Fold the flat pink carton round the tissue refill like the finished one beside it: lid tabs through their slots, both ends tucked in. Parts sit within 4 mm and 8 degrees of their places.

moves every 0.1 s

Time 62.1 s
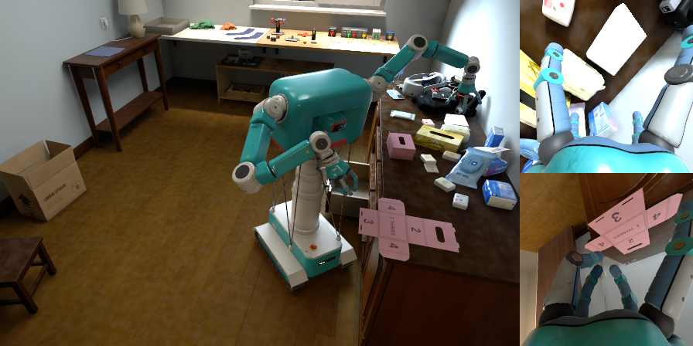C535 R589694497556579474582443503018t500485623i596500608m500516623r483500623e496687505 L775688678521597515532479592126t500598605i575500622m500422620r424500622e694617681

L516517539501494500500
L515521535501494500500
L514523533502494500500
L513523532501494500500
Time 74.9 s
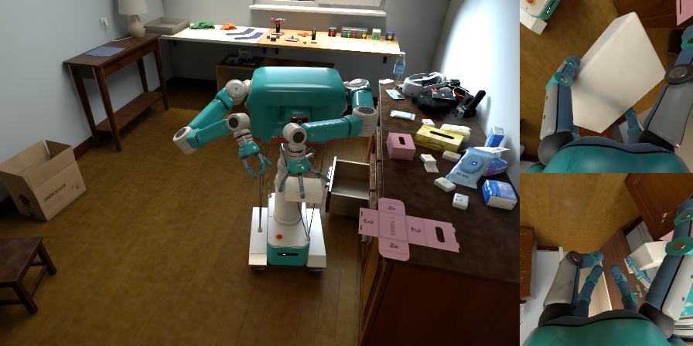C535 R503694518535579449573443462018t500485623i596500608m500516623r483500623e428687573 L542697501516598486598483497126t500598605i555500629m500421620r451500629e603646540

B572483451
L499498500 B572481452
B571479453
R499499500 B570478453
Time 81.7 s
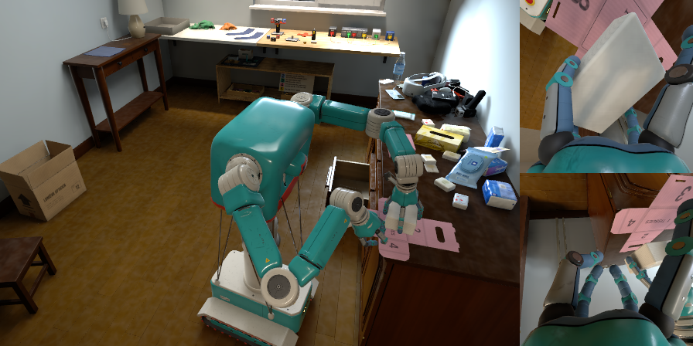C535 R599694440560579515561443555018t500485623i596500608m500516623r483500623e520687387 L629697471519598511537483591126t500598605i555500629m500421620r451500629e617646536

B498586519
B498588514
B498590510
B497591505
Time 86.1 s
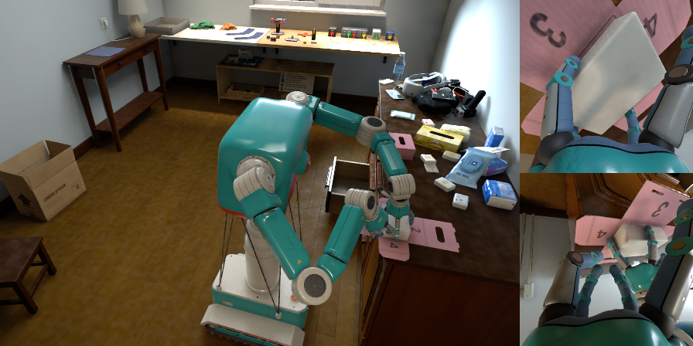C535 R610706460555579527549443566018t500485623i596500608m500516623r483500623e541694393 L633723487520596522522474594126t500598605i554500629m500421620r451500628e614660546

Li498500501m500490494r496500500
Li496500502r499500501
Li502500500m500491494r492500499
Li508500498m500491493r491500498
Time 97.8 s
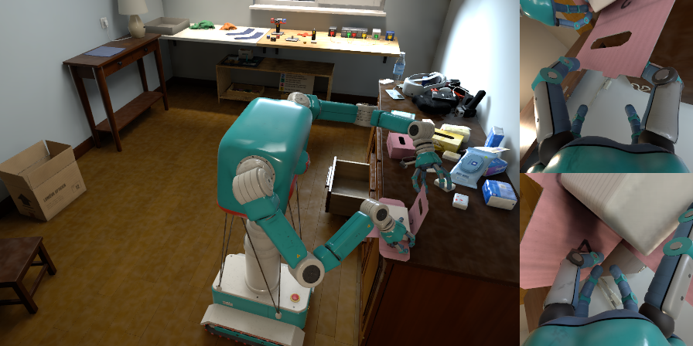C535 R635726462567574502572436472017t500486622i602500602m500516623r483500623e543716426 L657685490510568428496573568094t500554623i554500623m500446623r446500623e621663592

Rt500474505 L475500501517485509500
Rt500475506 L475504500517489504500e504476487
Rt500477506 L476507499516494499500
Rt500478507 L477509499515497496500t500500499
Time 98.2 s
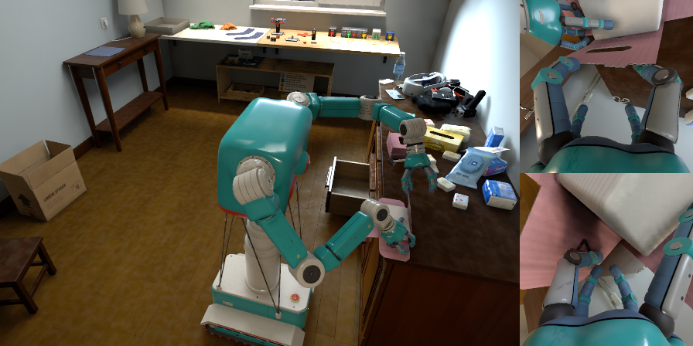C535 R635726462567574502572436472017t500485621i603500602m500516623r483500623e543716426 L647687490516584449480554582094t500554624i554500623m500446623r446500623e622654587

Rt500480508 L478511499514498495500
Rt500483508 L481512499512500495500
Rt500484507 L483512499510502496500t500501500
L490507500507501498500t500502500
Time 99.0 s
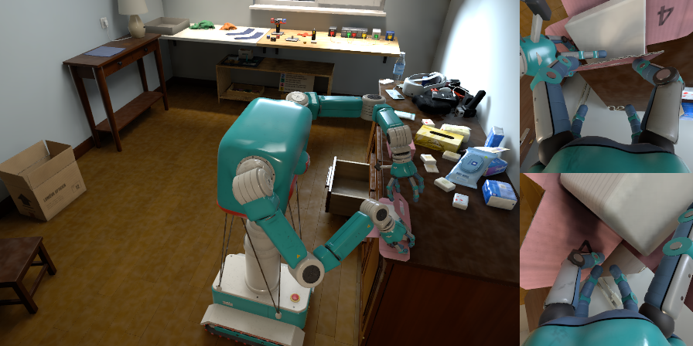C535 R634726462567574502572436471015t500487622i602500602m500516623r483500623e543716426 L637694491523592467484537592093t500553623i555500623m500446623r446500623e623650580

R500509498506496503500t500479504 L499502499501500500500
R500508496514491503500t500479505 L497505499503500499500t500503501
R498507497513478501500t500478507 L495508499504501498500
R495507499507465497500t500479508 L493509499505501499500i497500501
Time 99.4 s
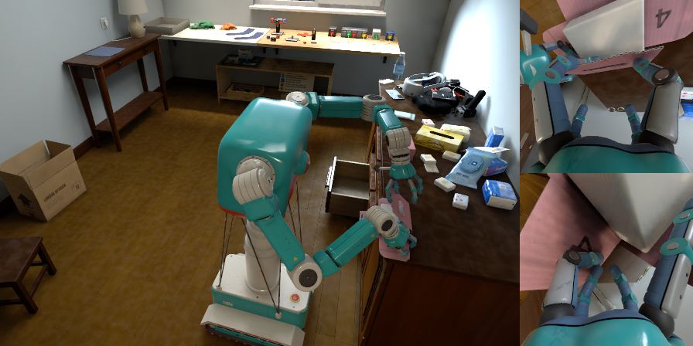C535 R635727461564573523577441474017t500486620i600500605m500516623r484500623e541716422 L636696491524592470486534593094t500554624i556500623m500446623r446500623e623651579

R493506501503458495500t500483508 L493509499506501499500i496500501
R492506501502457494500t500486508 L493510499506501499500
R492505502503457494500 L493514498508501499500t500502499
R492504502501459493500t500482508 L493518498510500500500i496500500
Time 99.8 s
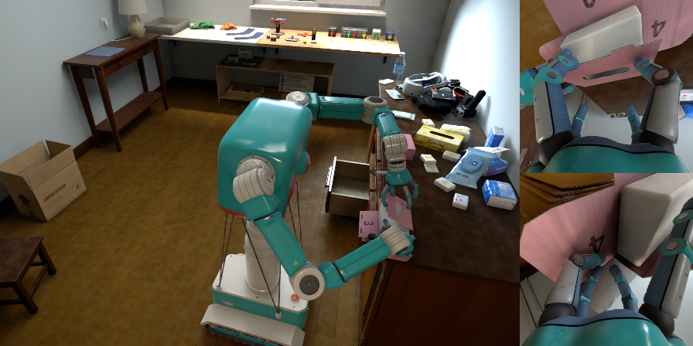C535 R633727462544567560573435519013t500489622i599500606m500516623r483500623e542709410 L633701491524595479488524596096t500555624i555500623m500446623r446500623e622651574

R492504503488477491500t500479507 L495519498510499500500t500501499
R491505504476497488500t500477505 L497519499509498499500
R491505503480504490500t500478503 L497517499508498499500t500499500
Rt500481502 L498516498506498500500
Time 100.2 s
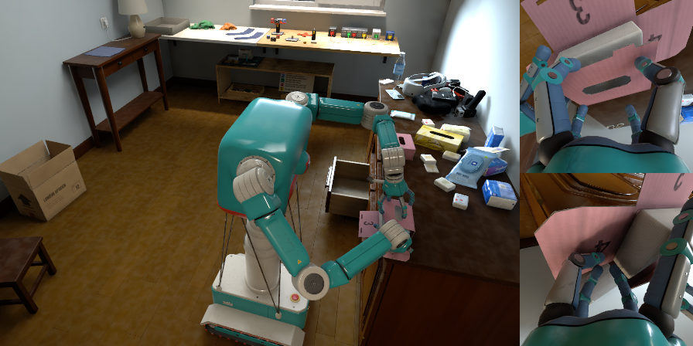C535 R630727464546573551558432545016t500487623i599500606m500516623r483500623e543706407 L631709490525597493486510598096t500556623i552500623m500446623r446500623e621653566

Rt500480502 L500509498501500505500t500498500
R497505499499500501500t500481504 L501502500497501510500i500500501
Rt500481506 L502497501495499512500i501500500
R497505499t500486508 L503497501494496511500i502500500
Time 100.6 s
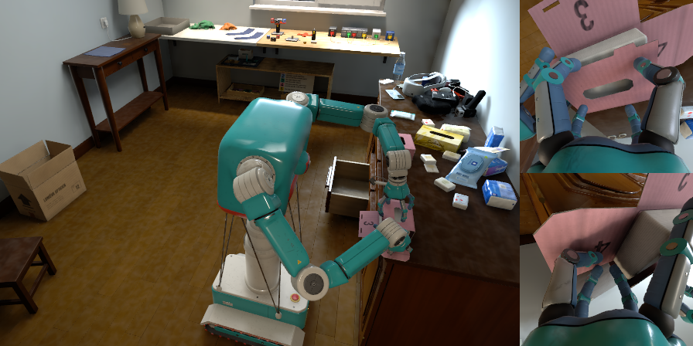C535 R630727464547573549558432545019t500484620i599500606m500516623r483500623e543707407 L632712490514599492484510598095t500555623i552500624m500446623r446500623e621656567

Rt500493507 L506498501496488508500t500499501
Rt500498506 L509500502500480506500
Rt500497506 L511500501502476505500e499497493
Rt500493506 L511501502501476504500
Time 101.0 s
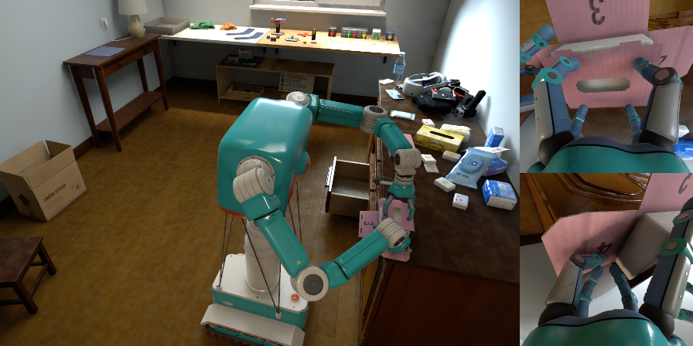C535 R630727463546574549559433545012t500490623i599500606m500516623r483500623e542707407 L635712491505600492459509591094t500554624i554500623m500446623r446500623e621657566

Rt500487505 L507499502501484503500
Rt500482503 L502499501500494501500
Rt500487500 L500499500500499500500
Rt500488498
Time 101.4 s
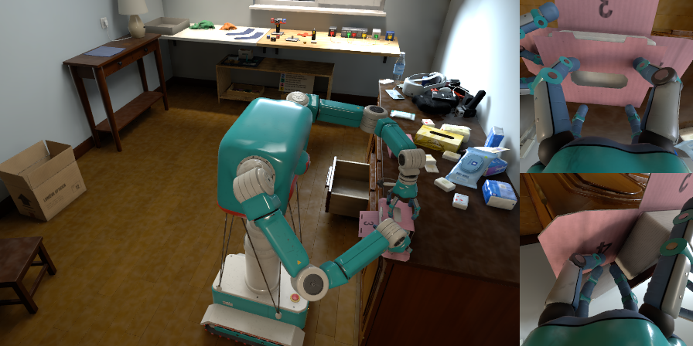C535 R630727463547574549559433545014t500489622i599500606m500516623r483500623e542707407 L637712491504600493446508584094t500554624i554500623m500446623r446500623e621657566

Rt500486499r492500500 Lt500500499
Rt500483503r490500500
Rt500482508r482500504
Rt500491508r482500504
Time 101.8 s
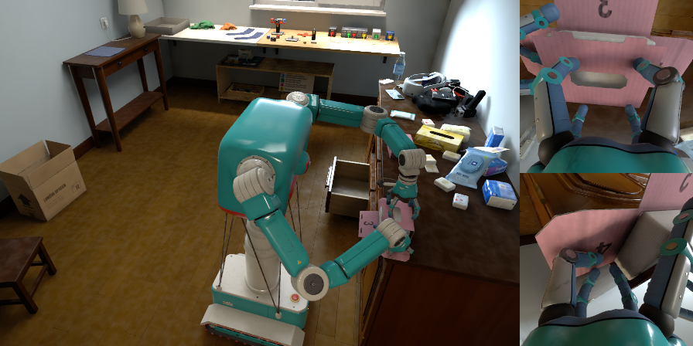C535 R630727464547574549558433545018t500484618i599500606m500516623r474500624e543707407 L637712491504600494446508584094t500554623i554500623m500446623r446500623e621657566

Rt500500506r481500502
Rt500505504r481500501
Rt500505504r481500500 Lt500501500
Rt500499504r481500499
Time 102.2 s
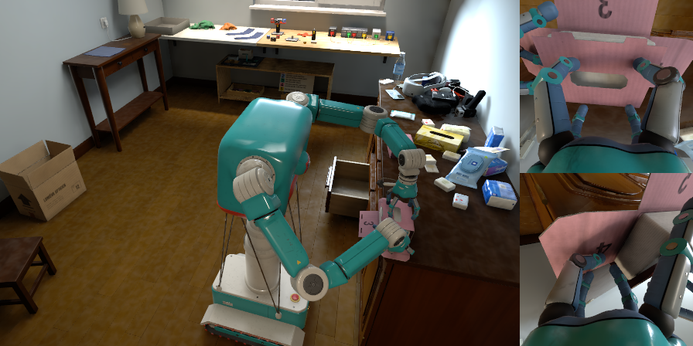C535 R630727463547574549558433546013t500490624i599500606m500516623r461500626e542707407 L637712491504600494446508584094t500554623i554500623m500446623r446500623e621657566

Rt500494503r481500499
Rt500487502r481500498
Rt500488499r481500497 Lt500500501
Rt500489498r481500495
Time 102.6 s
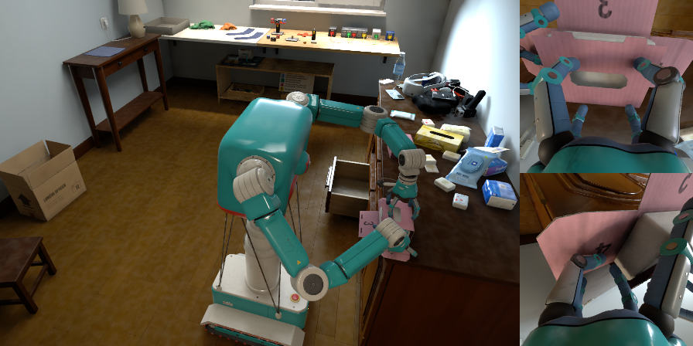C535 R630727464547573549558433545013t500489622i599500606m500516623r440500625e542707407 L637712491504600494446508584095t500555623i554500623m500446623r446500623e621657566

Rt500489498r481500494
Rt500485501r482500492 L500499500
Rt500484506r482500491 L501499500500498500500
Rt500487509r484500490 L501499501500497500500
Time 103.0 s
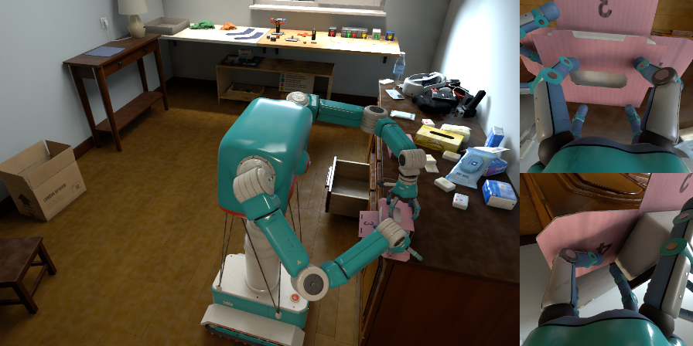C535 R630727464547574549558433545018t500485617i599500606m500516623r418500617e543707407 L637712491504600494445507583095t500555624i554500623m500446623r446500623e621657566

Rt500498507r489500493 L500500500503498500500
R497503500499500500500t500505505r493500495 L500501500506499501500t500500499
R493497503496504494500t500506504e489508502 L500502498507500503500
R486488507492509486500t500501504e481515503 L500502499507500503500
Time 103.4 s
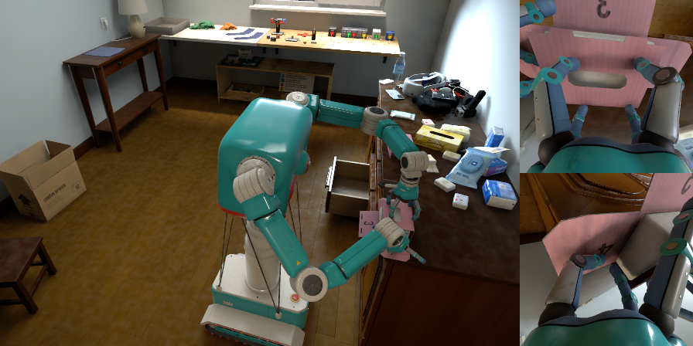C535 R629727463550574546558432546012t500490623i599500606m500516623r407500610e541708407 L637713491502600501443500582095t500554623i554500623m500446623r446500623e620657561

R475484511493512485500t500495503e473520505 L500500500504500500500
R465487513498514488500t500494500r499500500 L500502500501500498500
R458492516504515491500t500495499 L502503500500500497500i501500500m500500501
R452497518508515493500t500498498 L501503500500500497500
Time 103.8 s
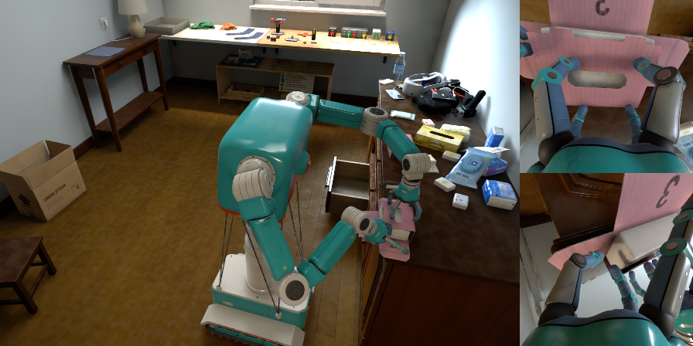C535 R615722469570564532553424537017t500486625i599500606m500516623r405500609e527718411 L638713491504600503443499582096t500555623i554500623m500446623r446500623e619656559

R453500521509516494500 L501503500500500497500
R458504524508518495500 L501503500500500498500
R471512531507520495500 L500502500500500499500
R485519537505522494500 L499502500
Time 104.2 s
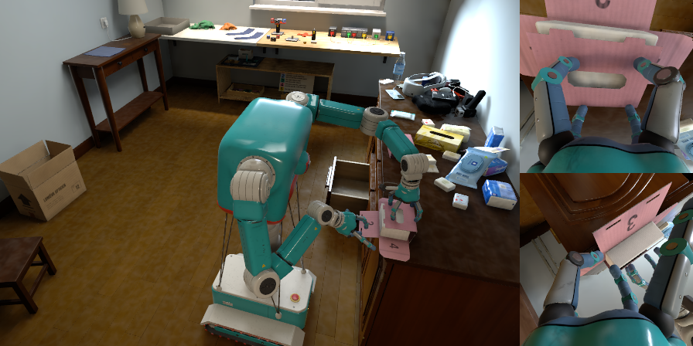C535 R598724479582554520553416512018t500485623i599500606m500516623r406500610e506730429 L639713491507600503442502582096t500555623i554500623m500445623r446500623e620656560

R493523541504524493500
R497524541503524493500
R504523528501517495500
R513521511500508497500i501500499
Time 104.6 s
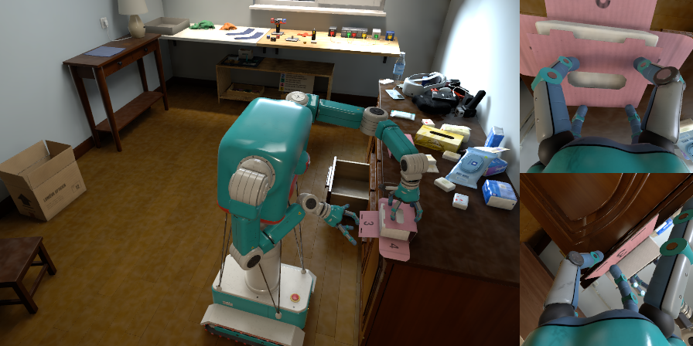C535 R598733495588547496546412491018t500485623i599500606m500516623r406500610e495732457 L639713491508600502442503582097t500555623i554500623m500444623r446500623e620656560

R521512499500503498500 Lm500502501
R523498495
R515484496i500500499m500499500
R505474498m500498499 Li500500499m500503500
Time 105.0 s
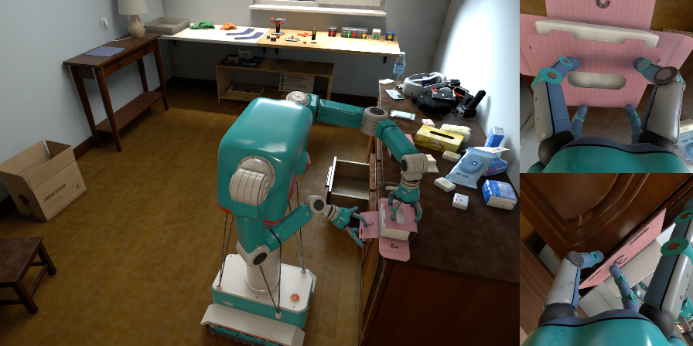C535 R606734494589545493544411490017t500485623i600500605m500515623r406500610e501731459 L639714491508600502442503582097t500554623i554500623m500444623r446500623e620656560

R501467499500500498500
R504465499500500496500i503500497m500500499
R511468497499500493500m500501500
R518472495499500490500t500502499i503500497e517499494
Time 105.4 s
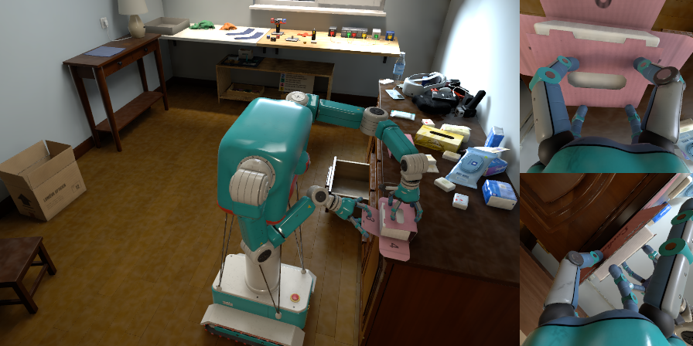C535 R608720493591540493539408490017t500484624i599500606m500514622r406500610e505731462 L639714491508600502442503582096t500554623i554500622m500445623r446500623e620656560

R520480494499500490500t500503498i501500499 Li500500501m500503501
R520489494500500492500t500504498 Lm500504501
R513496496i499500501
R505501499
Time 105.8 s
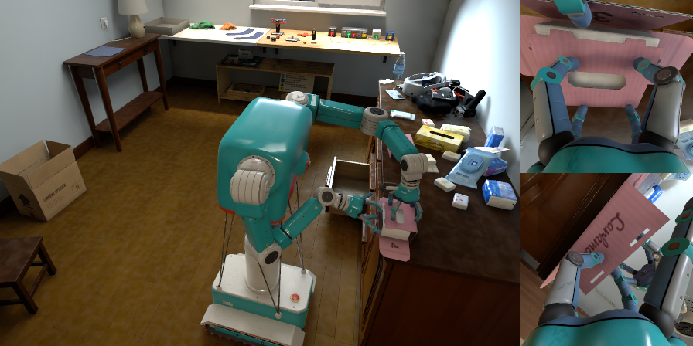C535 R616715491595530493529405490015t500487622i600500605m500515623r406500610e511731459 L639713491507600502442503582096t500554623i554500623m500445623r446500623e620656560

R501502500t500500501 Lm500504500
R500503500t500498502i499500501m500499501
Rt500496503
Rt500495502m500497500
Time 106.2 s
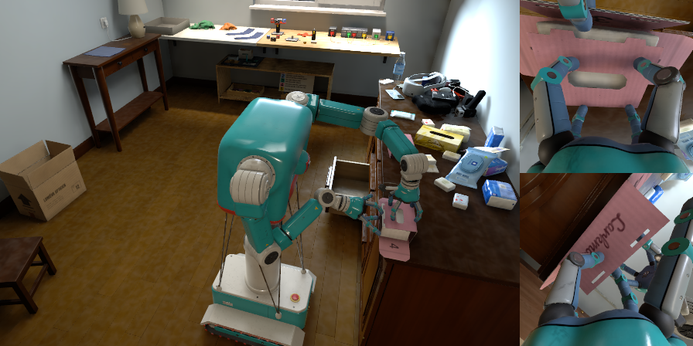C535 R616716491595530493529405490017t500486624i599500606m500516624r406500610e511731459 L639714490508600502443503582096t500554623i555500623m500445623r446500623e620656560

Rt500495502m500496499
Rt500496500m500496498
Rt500499499m500499499 Li499500500m500504501
Rt500503497m500501500
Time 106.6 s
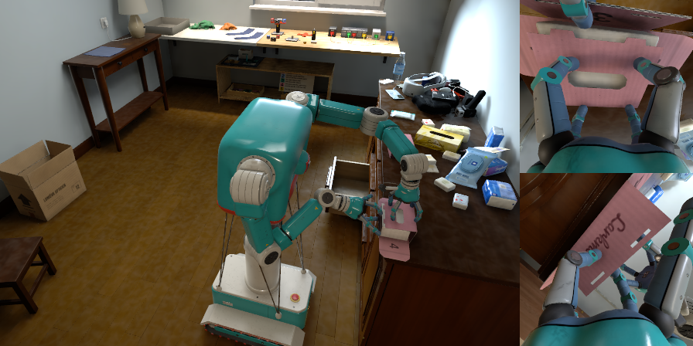C535 R616716491595530493529405490018t500481624i598500606m500513623r406500610e511731459 L639714490508600502443503582096t500554623i555500623m500445623r446500623e620656560

Rt500506496m500502500
Rt500508496
Rt500508498
Rt500506500
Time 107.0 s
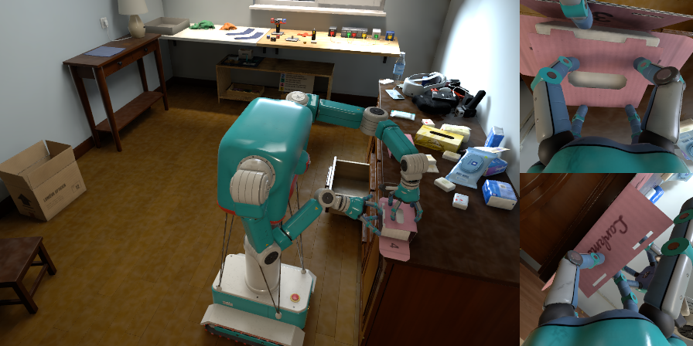C535 R616716491595530493529405490013t500488621i598500606m500514623r406500610e511731459 L639713490508600502442503582096t500554623i554500623m500445623r446500623e620656560

Rt500503503
Rt500499504
Rt500494504
Rt500490502m500498500
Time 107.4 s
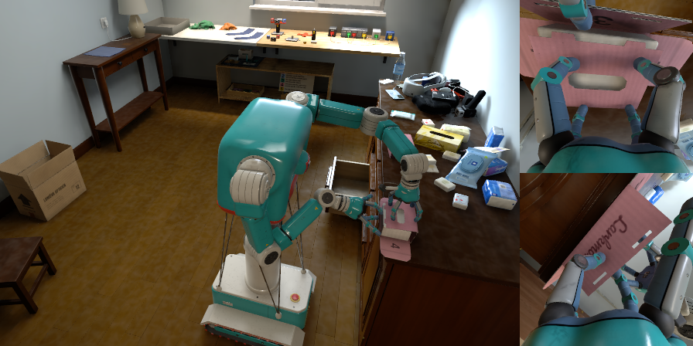C535 R616716491595530493529405490015t500488625i598500606m500516623r406500610e511731459 L639713490508600502442503582095t500554623i554500623m500446623r446500623e620656560

Rt500488500m500497500
Rt500490497m500499500
Rt500494496
Rt500504494m500501500
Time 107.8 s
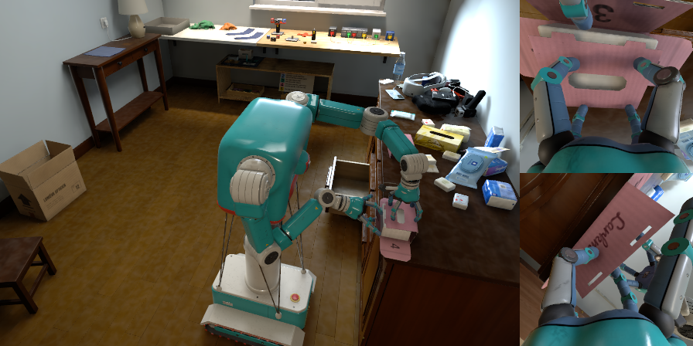C535 R616716491595530493529405490025t500476623i598500606m500514623r406500610e511731459 L639713490508600502442503582095t500554623i554500623m500446623r446500623e620656560

Rt500513495
R500499500t500515496
Rt500511498
Li501500500
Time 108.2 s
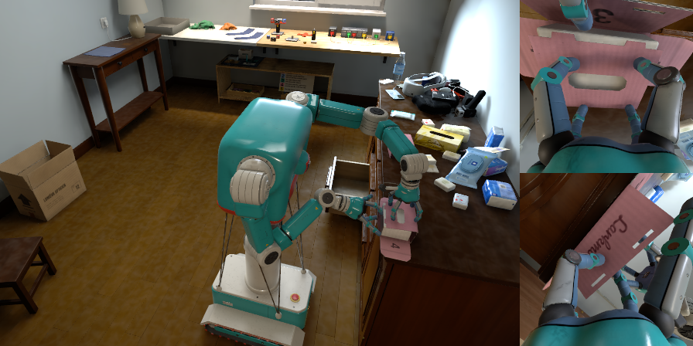C535 R616716491595530493529405490013t500489618i598500606m500515623r406500610e511731459 L639713490508600502442503582095t500554623i554500623m500446623r446500623e620656560

hold
hold
hold
R499496501
R498493502
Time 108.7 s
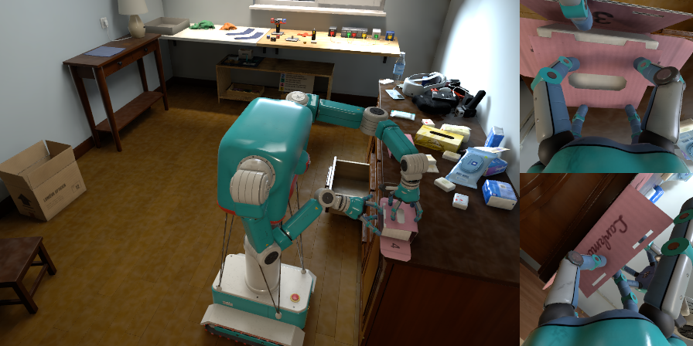C535 R616716491595530493529405490011t500491618i598500606m500515623r406500610e511731459 L639713490508600502442503582095t500554623i554500623m500446623r446500623e620656560

R498491502500499501500
R498492502
R500496501
R502500500 L499501501m500503500
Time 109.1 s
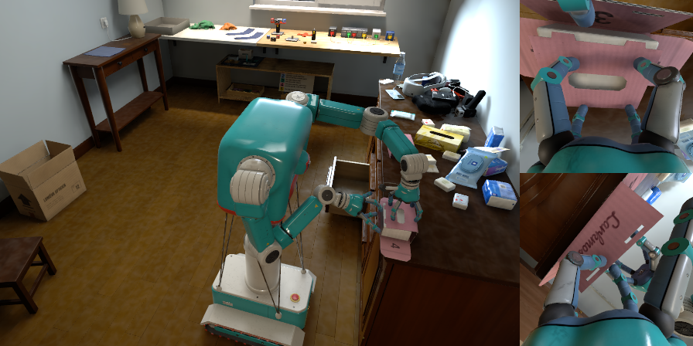C535 R615714492595531494530405491011t500491618i598500606m500515623r406500610e512730460 L639713490508600502442503582095t500554623i554500623m500446623r446500623e620656560

R503502499 L498500501502501503500
R502502499499500499500 L497499501502501506500
R501501500 L497498501502500508500
L496498502503500508500
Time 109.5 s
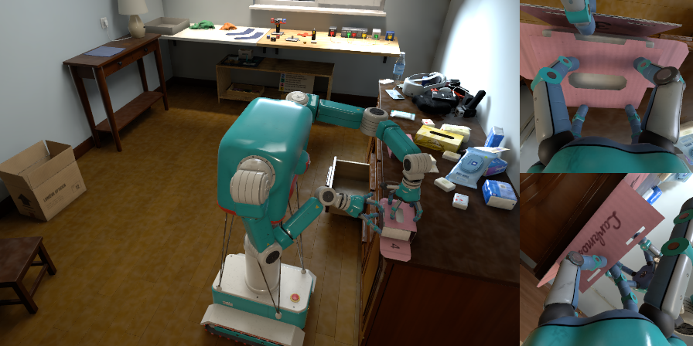C535 R616715492595530493529405492010t500492618i598500606m500515623r406500610e512730459 L638713491501600504443498582094t500554623i555500623m500447623r446500623e619656559

R500499500 L497498502503500508500
R500498500 L497499502503500508500m500502501
R502498500 L498500501
R504497499 L498501501
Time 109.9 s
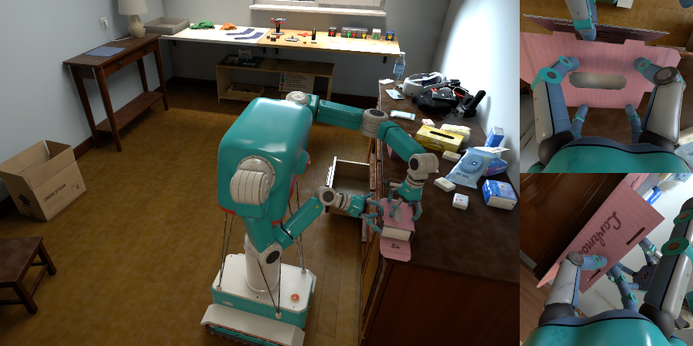C535 R617714492595530493529405492010t500492618i598500606m500515623r406500610e512730459 L637711491492599506444490582094t500554623i555500623m500447623r446500623e618656556

R505497499 L499501501501500501500
R504498499 Lm500501501
L499502501501500500500
R501498500 L499503501500500498500m500501501
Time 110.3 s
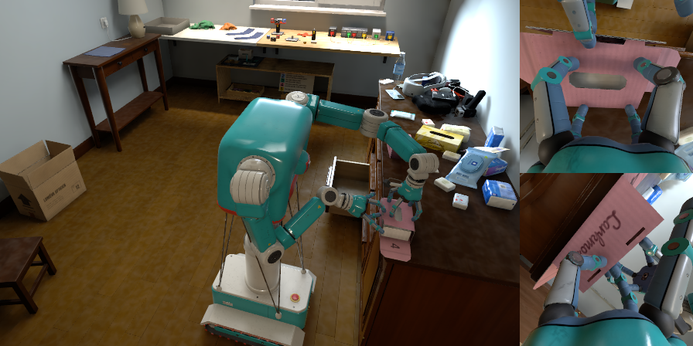C535 R618714491595530493529405492010t500492618i598500606m500515623r406500610e514730459 L637711491492599506443490582095t500554623i555500623m500446623r446500623e618656556

L499503501500500498500
R501499500 L499503501500500498500
L498503501501500498500m500500501
L498503501501500498500
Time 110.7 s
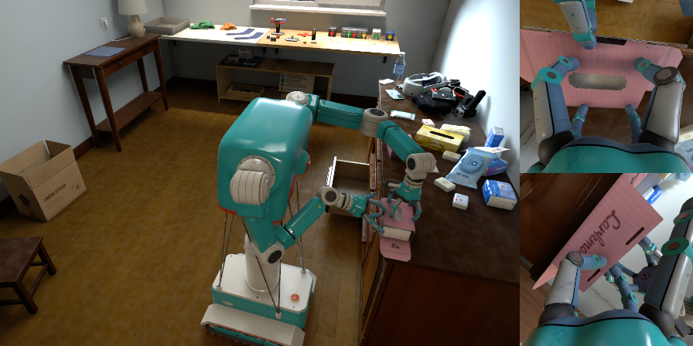C535 R619714491595530493529405492011t500491618i598500606m500515623r406500610e514730459 L637712491496600505443494582095t500554623i555500623m500446624r446500623e619656558

L498503501500500498500
R501498500 L499503501500501498500i499500500m500501500
L499503501500501498500
R501499499 L498503501
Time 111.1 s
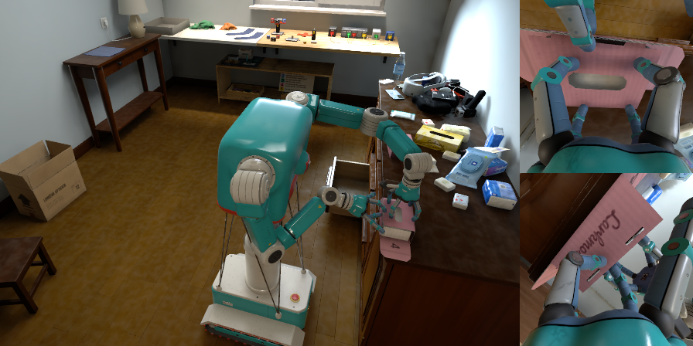C535 R619714491595530493529405492011t500491618i598500606m500515623r406500610e514730459 L637712491500600504443497582095t500554623i554500623m500446624r446500623e619656559

hold
R501499499 L499502501501500501500
L500502501502500502500m500500499
R501498500 Lm500500499
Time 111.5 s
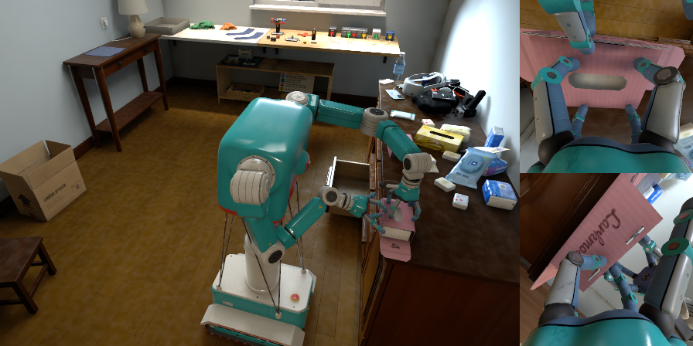C535 R619714491595530493529405492011t500491618i598500606m500515623r406500610e514730459 L637712491500600504443496582095t500554623i554500623m500446623r446500623e619656559

R501499500 Lm500500501
R499499500 L499502501501500501500m500500501
R489497501500499500500
R479496500499497501500
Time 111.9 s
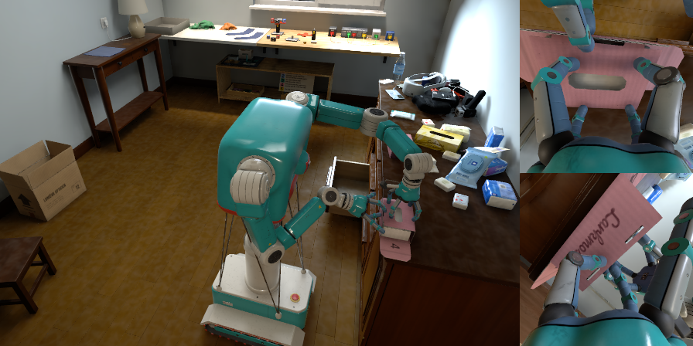C535 R618713491595530494529405492011t500491618i598500606m500515623r406500610e513730459 L637712491499600505443496582096t500554623i554500623m500445623r446500623e619656558

R476501485495489505500e488505465 Lm500501501
R478507469492480509500e495503434
R480510457490475511500e500494414
R481510455489473512500e501481406
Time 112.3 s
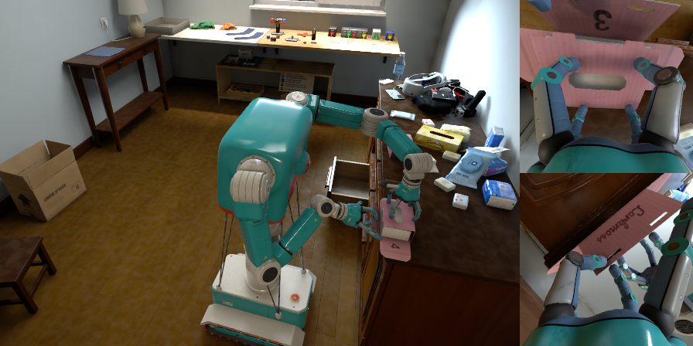C535 R608717480590541513540409510010t500491618i598500606m500515623r406500610e510731435 L637712491499600505443496582095t500554623i554500623m500446623r446500623e619656559

R486511457489474510500e500469409 Lm500501501
R491514459491476508500
R497516461494478506500
R502516465496482503500
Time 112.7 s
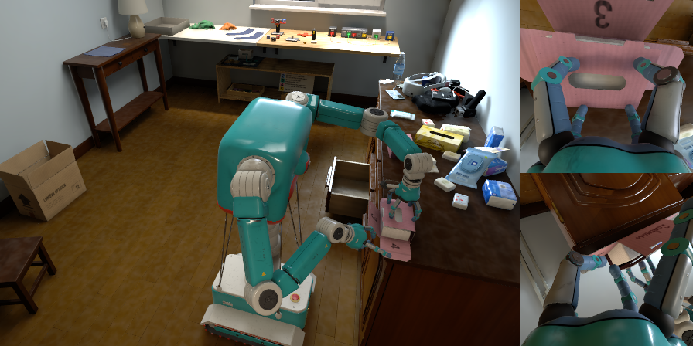C535 R603724463575554537541417538010t500491618i598500606m500515623r406500610e509715400 L637712491499600505443496582095t500554623i554500623m500446623r446500623e619656559

R503510478498490501500
hold
hold
hold
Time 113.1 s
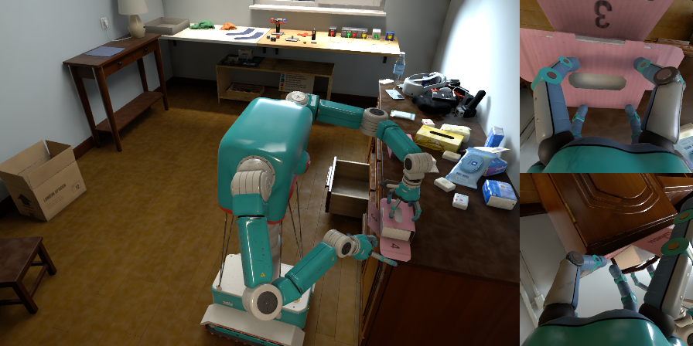C535 R604727457572556542538418543010t500491618i598500606m500515623r406500610e509708392 L637712491499600504443496582095t500554623i554500623m500446623r446500623e619656559

R500499500
hold
Rt500494504
Rt500493505
Rt500493504
hold
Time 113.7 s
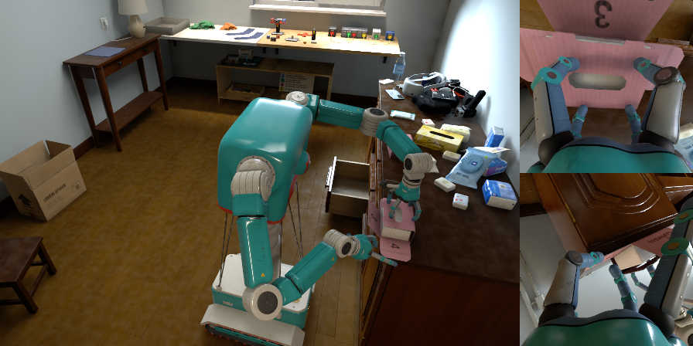C535 R604727457572556542538418543017t500485622i598500606m500515623r406500610e509708392 L637712491499600504443496582095t500554623i554500623m500446623r446500623e619656559

hold
hold
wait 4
R489490518501506500500
R480480536503514499500
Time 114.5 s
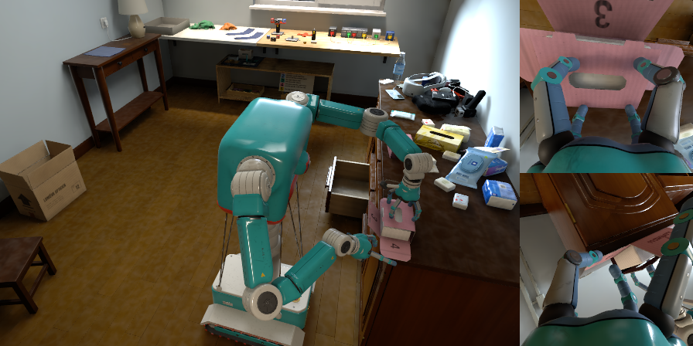C535 R602726460573556540540418541018t500483623i598500606m500515623r406500610e508711395 L637712491499600505443496582095t500554623i554500623m500446623r446500623e619656559

R482477543505520497500
R491481543507522496500
R501487545509525495500
R509491546510528494500
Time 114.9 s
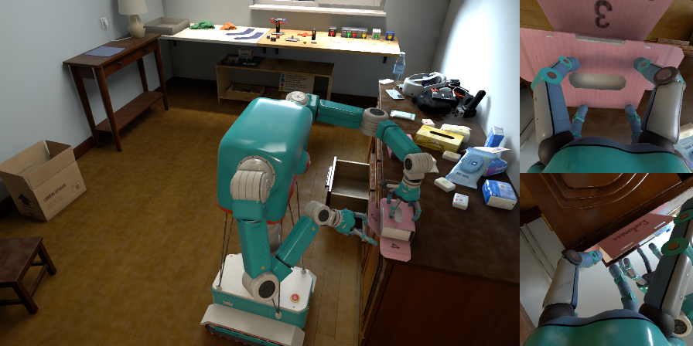C535 R599717479585548520545413518018t500483623i598500606m500515623r406500610e507729426 L637712491499600505443496582095t500554623i554500623m500446623r446500623e619656559

R513493545510528493500
R515494541509526493500
R517501525506517495500 L499502501501500502500
R519508507502507497500 L499501501502500504500
